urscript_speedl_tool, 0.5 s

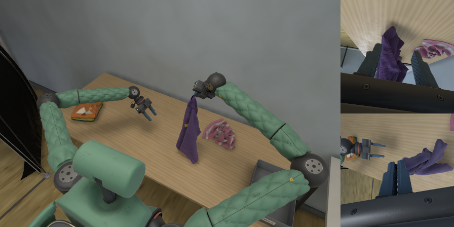R 151 790 958, -31 79 53, 89 43 -11, 4. L -112 1113 1111, 59 73 -33, 52 -3 85, 51. Base. Camera 1332, 1 70 72, 100 -1 0

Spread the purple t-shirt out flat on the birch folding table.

speedl(in_tool([0.076, -0.141, -0.064, 0.13, 0.19, -0.13]), a=5) # right
rq_move(243) # right
speedl(in_tool([0.029, -0.002, -0.026, 0.00, -0.19, -0.06]), a=5) # left
rq_move(138) # left
set_base([0.000, 0.000, 0.000])
